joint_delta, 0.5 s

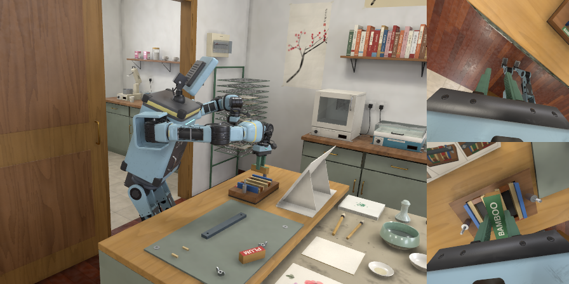R joints 112 5 -94 63 92 -94 88, 559 -29 156, -3 -11 -99, -50 -86 11, 28. L joints 122 71 -85 131 105 -101 62, 341 307 241, 0 0 -100, 1 -100 0, 30. Torso joints 464. Base. Camera 717 -1746 742, -23 94 -26, 97 25 4

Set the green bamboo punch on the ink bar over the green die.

R471410474425480536427492 L501501501500501499500500 B500500500
